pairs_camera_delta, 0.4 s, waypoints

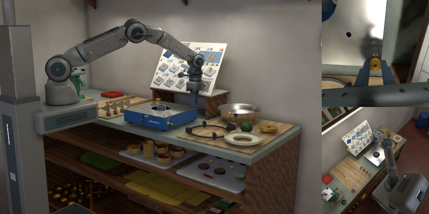R 174 -17 1847, 0 97 24, 51 -20 83, 24. Base. Camera 508, 0 -97 -23

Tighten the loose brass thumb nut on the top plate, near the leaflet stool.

position x=+0 y=+0 z=+0 rotation rx=-0.4 ry=+51.8 rz=+12.7 grip=-23 | base forward=+0 left=+0 turn_left=+0.0
